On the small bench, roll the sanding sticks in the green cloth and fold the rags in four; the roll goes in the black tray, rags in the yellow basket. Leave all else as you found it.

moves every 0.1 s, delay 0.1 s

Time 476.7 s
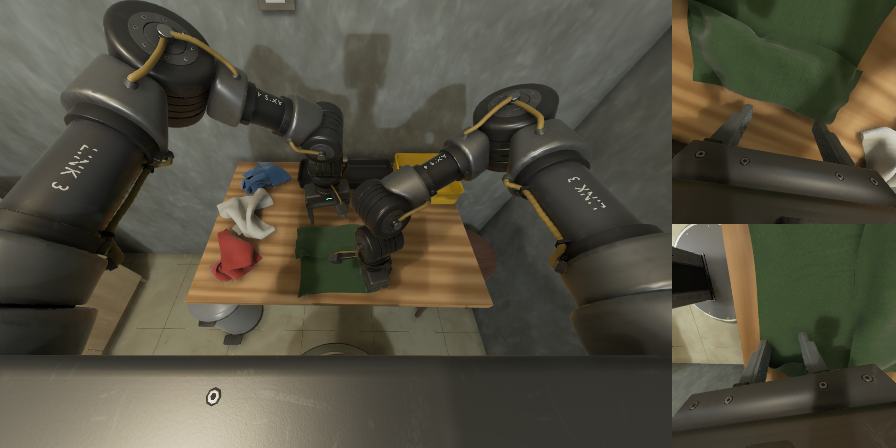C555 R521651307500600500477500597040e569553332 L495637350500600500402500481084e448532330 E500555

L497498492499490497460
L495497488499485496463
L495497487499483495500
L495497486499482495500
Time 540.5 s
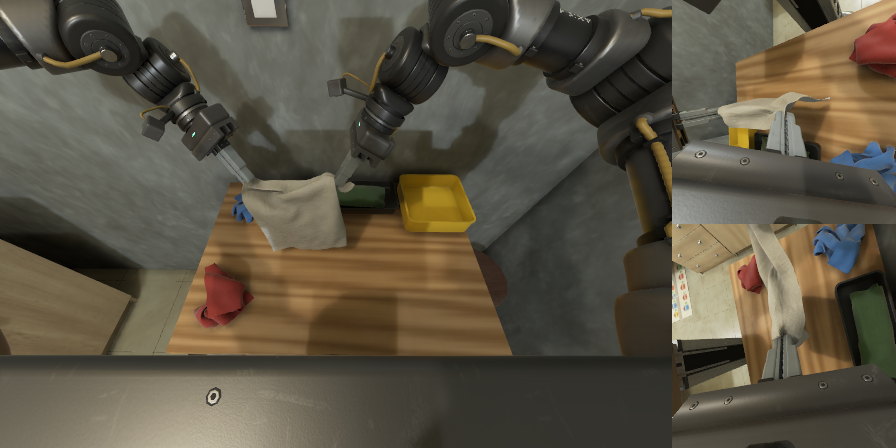C555 R504583333452586483503520598002e596531324 L460583334555574462428565524002e380522309 E500555

R551498498e543499479 L551497498
R551498498 L551497498
R551498498 L551497498
R551497497e537492472 L550497498
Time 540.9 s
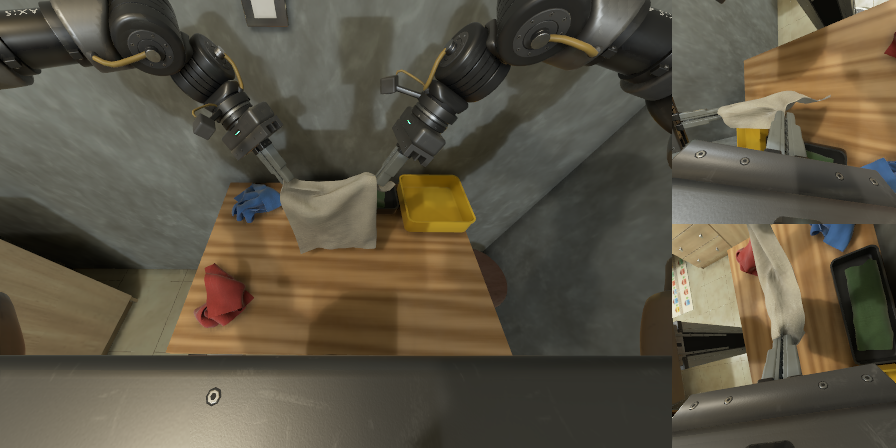C555 R525582332452586483502521598002e614529316 L480581333555574462428565523002e391523316 E500555

R551497497e535489470 L550497498
R550497498e532491470 L550497498
R550498498e529492470 L550497497
R550498498e525490470 L550498498
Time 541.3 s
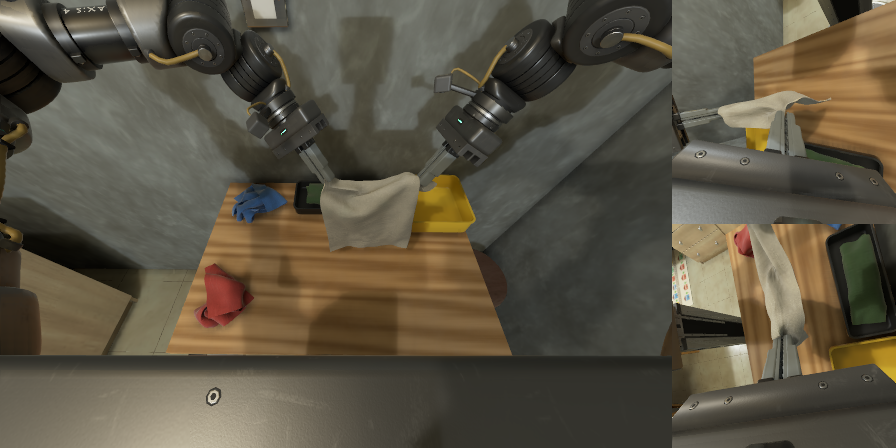C555 R545581331452586483502521598002e628527304 L500580332555574462428565524002e405524324 E500555

R551497498e523487469 L551497498
R551497498e520487470 L551497498
R551497498e516483470 L551496498
R550498498e513484473 L550497498
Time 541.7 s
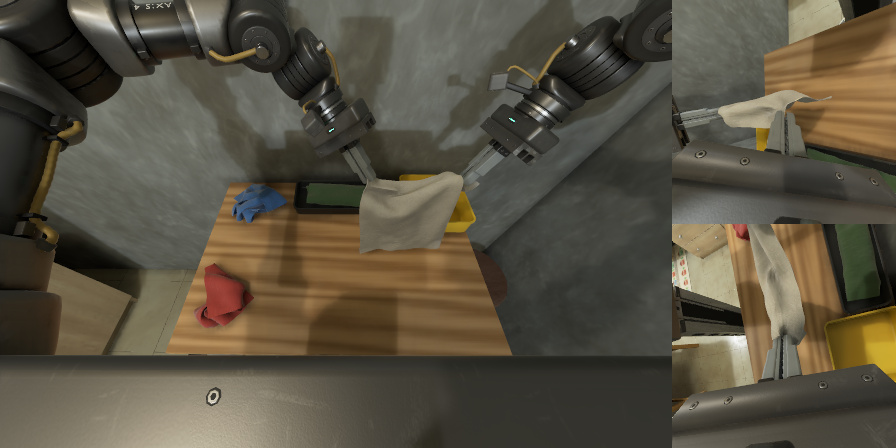C555 R565580330452586483502521598002e637523292 L520579331555574462428565523002e423524328 E500555

R548498498e509484476 L547498498
R545498498e507488481 L544498498
R539498498e505493486 L539498498
R533498498e502492490 L534497499
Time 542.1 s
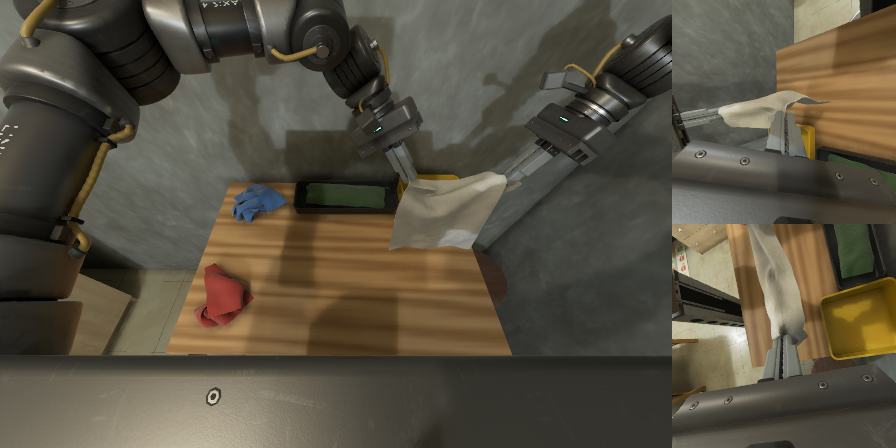C555 R584579329452586483502521598002e642517282 L539578330555574462428565523002e441523328 E500555

R527499499e499490493 L527498499
R521498500e499491495 L520498500
R513499500 L513499499
R507499499 L508500499
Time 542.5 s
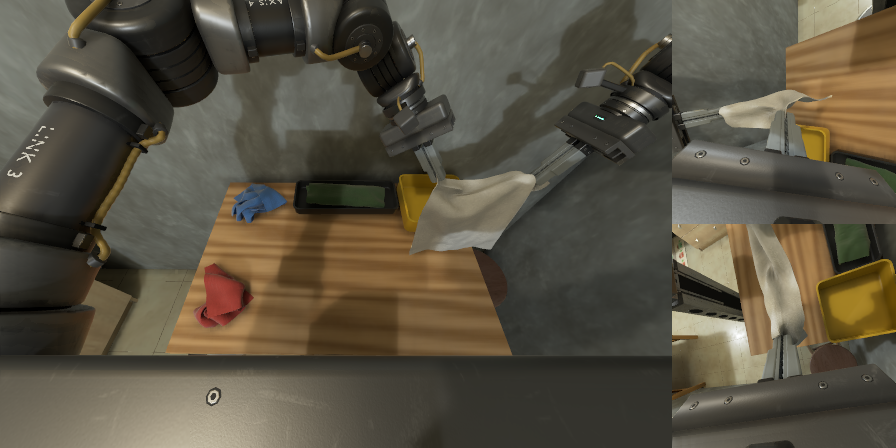C555 R596578329452586483502521598002e642514278 L551578330555574462428565523002e453523327 E500555

R504500500
L501500500
hold
hold
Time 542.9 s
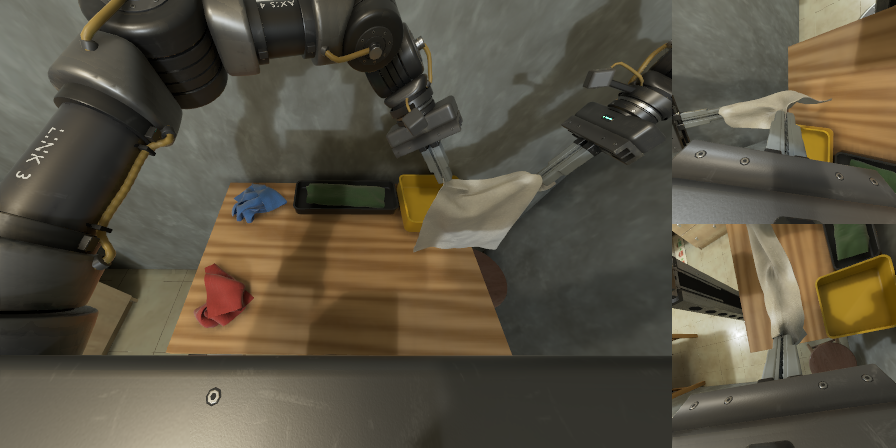C555 R598578329452586483502521598002e642514278 L553578330555574462428566523002e455523326 E500555

hold
hold
hold
hold
